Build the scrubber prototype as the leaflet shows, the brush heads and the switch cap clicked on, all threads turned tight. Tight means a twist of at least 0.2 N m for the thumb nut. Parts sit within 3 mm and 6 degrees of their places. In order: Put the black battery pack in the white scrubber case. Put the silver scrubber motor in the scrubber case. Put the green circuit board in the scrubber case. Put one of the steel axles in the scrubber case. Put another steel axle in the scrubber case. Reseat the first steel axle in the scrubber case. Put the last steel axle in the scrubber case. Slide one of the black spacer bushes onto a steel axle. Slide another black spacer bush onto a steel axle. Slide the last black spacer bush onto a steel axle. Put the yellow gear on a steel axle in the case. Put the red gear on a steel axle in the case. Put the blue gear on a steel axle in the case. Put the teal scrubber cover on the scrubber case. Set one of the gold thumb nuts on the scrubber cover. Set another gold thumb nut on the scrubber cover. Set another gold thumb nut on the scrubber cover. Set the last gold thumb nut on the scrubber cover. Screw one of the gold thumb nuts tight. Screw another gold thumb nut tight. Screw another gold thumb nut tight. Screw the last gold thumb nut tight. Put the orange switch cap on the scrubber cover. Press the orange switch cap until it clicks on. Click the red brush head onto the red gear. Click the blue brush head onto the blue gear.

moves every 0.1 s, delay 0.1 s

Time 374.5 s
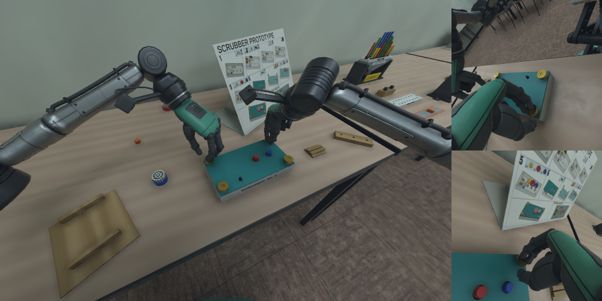C546 R535572335501600499498501600016t515532624i524564626m506561626r490540566l479539560e607544266 L487572318499600500404499528016t515469624i524439625m506437625r490460566l478461560e406545275 E500526

R506499504500444502500 L501500493500445499500
R505499505500445501500 L502501493500446500500
R504499506501445501500 L504500494500445500500e499506497
R503500506501444502500 L505500495500444500500
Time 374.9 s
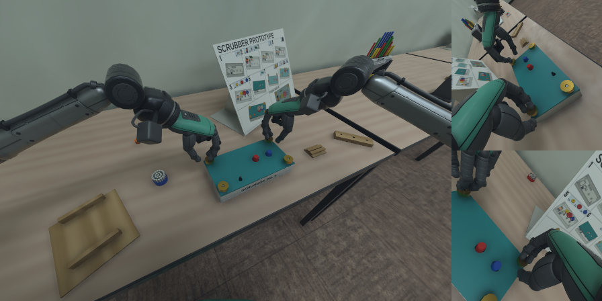C546 R538572336501600499426502567016t515532624i524563626m506562625r490540566l479539560e612544261 L487571315499600500413499451016t515469624i524438625m506437625r490460566l478461560e394543266 E500526

R502499506500449502500 L505500497500449500500
R501499503500470501500 L503499500501469500500
R500500501501489500500
hold
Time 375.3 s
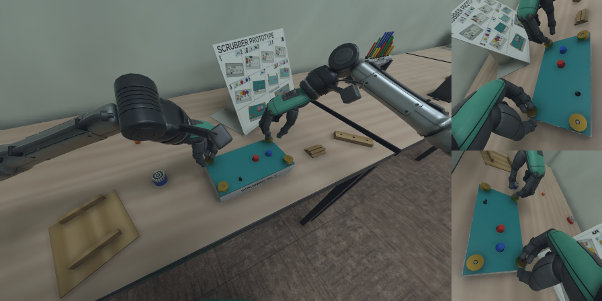C546 R538571338500600499400500507016t515532624i524563626m506562625r490540566l479539560e603545269 L489571314500600500462500408016t515469624i524438625m506437625r490460566l478461560e399546270 E500526

hold
R500504498500524500500 L498505500499523500500
R500508495500547499500e529499473 L495509502499546500500
R498506493500555500500e528495472 L494506503500555499500
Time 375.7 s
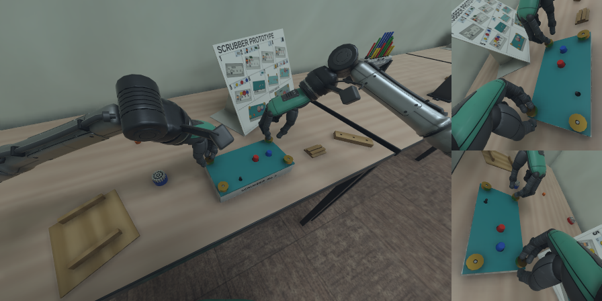C546 R538572338500600500402500518016t515532624i524563626m506562625r490540566l479539560e605545268 L489572314500600500452500412016t515469624i524438625m506437625r490460566l478461560e398546269 E500526

R497506494500554500500e517496481 L495504504500554499500
R495506496500554500500i500501500e506501493 L497504507499553500500
R495506497500554499500 L498504507499554500500i500502500
R494505498499556500500i501504501 L499504508499556500500
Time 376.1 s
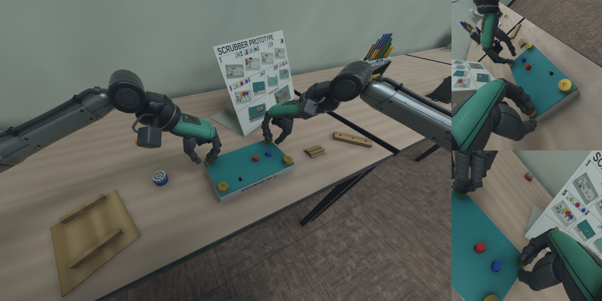C546 R537573336500600500442500582015t515532624i523560625m506562625r490540566l479539560e613544261 L487573316499600500405500470016t515469624i524437625m506438625r490460566l478461560e396547267 E500526

R494505499499559500500m500500501 L500504508500559500500
R494505501499561499500i501505501 L502503508500561500500
R493505502499561499500e454502536 L504503507500561500500e553490530
R496503502500539499500i501506502e472486524 L503501505499539500500e532482519
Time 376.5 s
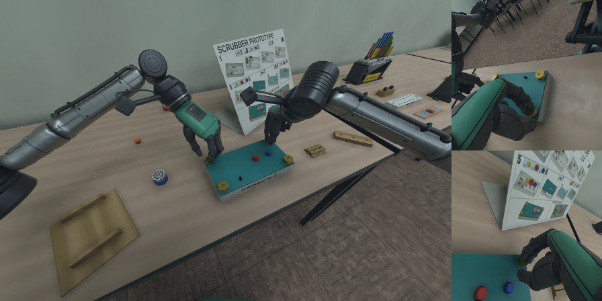C546 R535573335499600500521500598015t515532624i524560624m507562625r490540566l479539560e603546270 L487573319500600501414500551016t515469624i524438625m506438625r490460566l478461560e412547279 E500526

R501499499500493499500e510482497 L499497500500493501500e490487498
R505496498499457500500i501506502 L496495496500456501500
R506497498499442500500m500501501 L496495493500442500500
R507498499500440501500i500501500 L498498493500441500500
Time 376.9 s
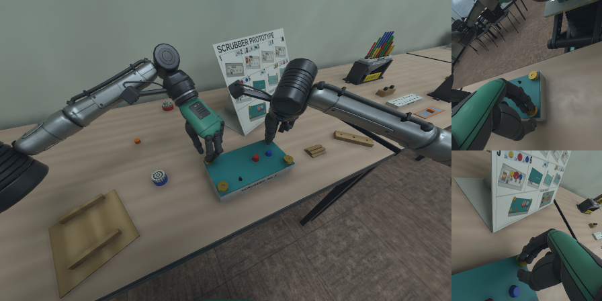C546 R534572335500600500526500597017t515532624i524564626m506562625r490540566l479539560e603541271 L487572319499600500416499554016t515469624i524438625m506437625r490460566l478461560e412543279 E500526

R507499501500442501500i499497499 L499499493500442500500i500499500
R507499502501444501500m500500499 L501500493500444500500
R505499504501444501500 L502500493500445500500
R505499505500444502500i500499500 L503501494500446500500e494505493
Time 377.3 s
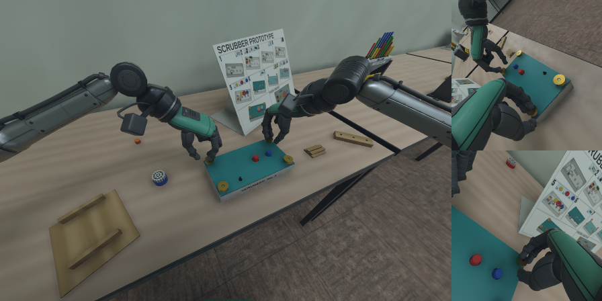C546 R537572335501600499446501584017t515532624i524564626m506562626r490540566l479539560e613541261 L487572316499600500404499474016t515469624i524438625m506437625r490460566l478461560e396543268 E500526

R503500507500444502500 L504500495501445500500e508513505
R502501507500448502500 L505501497501448500500
R500503502501484501500 L502503500500483499500
R499507496501527500500 L498507502500526500500
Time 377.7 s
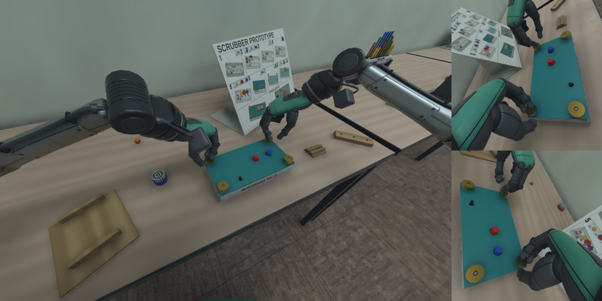C546 R539572338500600499402500521016t515532624i524563626m506562625r490540566l479539560e606543267 L488571314500600500449500414016t515469624i524438625m506437625r490460566l478461560e397545268 E500526

R498506493500550499500 L495506503500550500500
R497506493500554499500e518492481 L495504504499554500500
R495506495500553500500e510489491 L497504506499553500500
R495505497500551500500e500492502 L498504507499552500500i500502500
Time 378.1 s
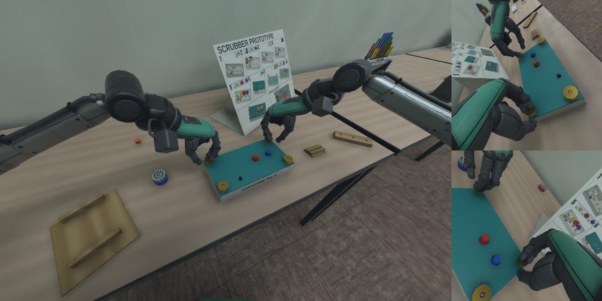C546 R538573337500600500427500568015t515532624i523560625m506563625r490540566l479539560e613542261 L487573316500600501413500451017t515469624i523436625m506438625r490460566l478461560e395547266 E500526

R495505497499552500500i501503501 L499504507499552500500
R494505499499555499500i501504501m500499501 L500504507499556500500
R493505500499559499500i501504501 L501504507499559500500e544494531
R493505502500561499500i501505501 L503504507500561500500e550487531
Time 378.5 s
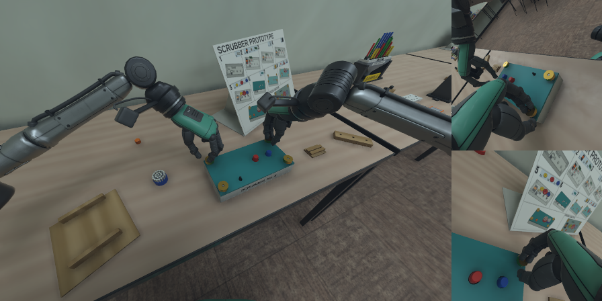C546 R536573335499600500493500600015t515532624i524560625m506563625r490540566l479539560e609541265 L487573318500600501403500524016t515469624i523437625m506438625r490460566l478461560e405548274 E500526

R495504502500550499500 L503502506500550500500i501501500e546491524
R499500500500508500500i500505502 L500499501499509500500
R504497498499465500500i500505502 L497495497499466501500i500502500
R506497497499444500500 L496495494500444501500
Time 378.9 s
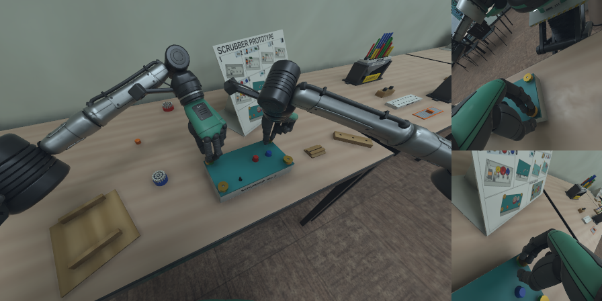C546 R534573336500600500548500588015t515532624i524561625m506561625r490540566l479539560e597542275 L488573319500600500431500573016t515469624i524438625m506437625r490460566l478461560e419545282 E500526

R506498498500440500500m500501500 L497496493500440500500i499500500
R507499501501441501500i500498499 L499499493500442500500i500499500
R507499503501443501500i500497499 L500500493500445500500e467493474
R506499504501446502500i500497499 L502501493500446500500
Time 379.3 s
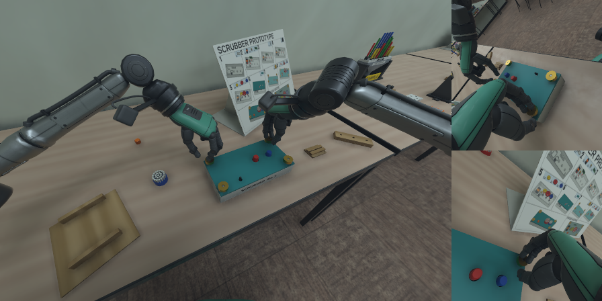C546 R536572335501600499469501595018t515532624i524565626m506562626r490540566l479539560e611541262 L487572317499600500400499499016t515469624i524439625m506437625r490460566l478461560e401548271 E500526

R505499504500447502500 L503500493500447500500e489498490
R504499506500446501500 L504500494500447500500e503507501
R503500507500444501500 L505500496500444500500
R500502504501467501500 L503502499500467499500
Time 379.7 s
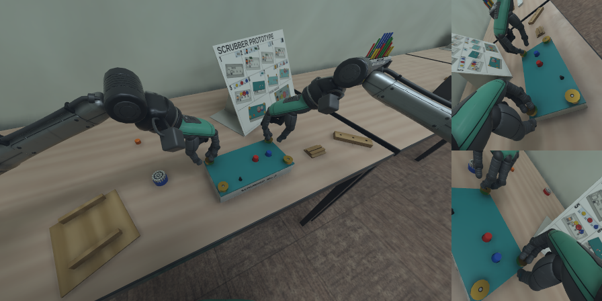C546 R538572337501600499411501546016t515532624i524562625m506562626r490540566l479539560e610543264 L488572315499600500429499430016t515469624i524438625m506437625r490460566l478461560e395547266 E500526

R499506498501511501500 L499506501500511500500
R499507494500544499500 L495507503500543500500
R498506493500554499500 L495505504500553500500
R496506495500553500500m500499500e514491487 L496505505499553500500
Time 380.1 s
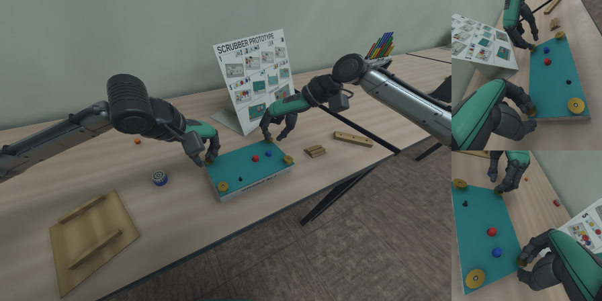C546 R538573337500600500411500546016t515532624i524562625m506563625r490540566l479539560e610543263 L488573315500600500429500430017t515469624i524437625m506438625r490460566l478461560e395548266 E500526

R495506496500552500500e505491497 L498504506499553500500
R495505496499552500500i500502501m500499500e494496508 L499504506499552500500
R495505497499554500500e483500519 L500504507499554500500i500501500
R494505499499558499500i500503501e471503530 L501504507499558500500e541496531
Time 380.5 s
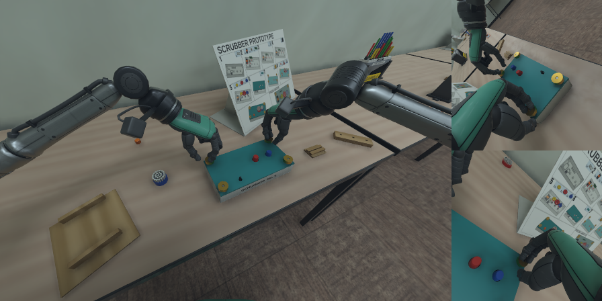C546 R536573336500600500466500594016t515532624i524561625m506563625r490540566l479539560e612540262 L487573317500600501400500497016t515469624i524437625m506438625r490460566l478461560e400549270 E500526

R493505501499560499500e460504536 L502504507500561500500e548490532
R494505503500559499500e453507536 L503503506500560500500i500501500
R497502501500526499500i501504501m500499500e477507516 L502500503500527501500
R502498499499480500500i501505501m500499501 L499496499500480501500
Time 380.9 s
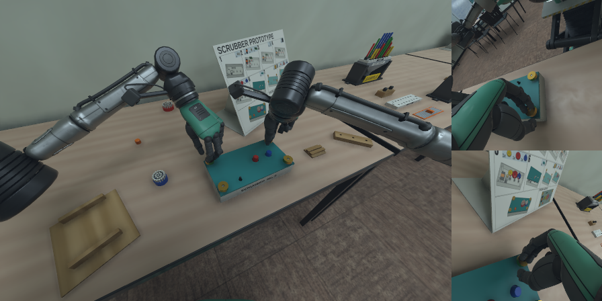C546 R534573336499600501547500588015t515532624i523560625m506563625r490540566l479539560e598541275 L488573320501600500430500572016t515469624i524437625m506438625r490460566l478461560e419546282 E500526

R506496498499450500500 L496495495500450501500
R507497498500441500500i501504501 L497496492500441500500
R506498499501440501500i500499500m500501500e533495468 L499498492500441499500i500499500
R506499501501442502500 L500499493500443499500
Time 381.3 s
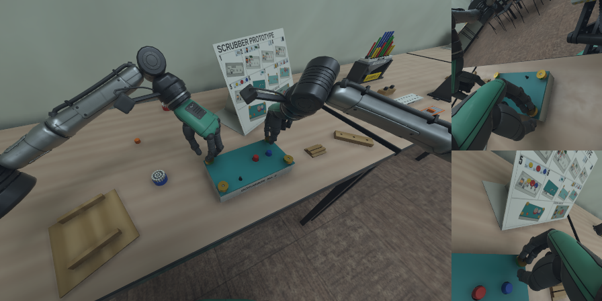C546 R535572335501600498498502600017t515532624i524565626m506562626r490540566l479539560e607542266 L487572318499600500404499528016t515469624i524438625m506437625r490460566l478461560e406547275 E500526

R506499503501445502500 L501500493499446500500
R505499504501447501500i500499500 L503501493499447500500e487501486
R505499505501446501500 L504501494500447500500e499508495
R504499507500443501500 L504500495500444500500e511508507
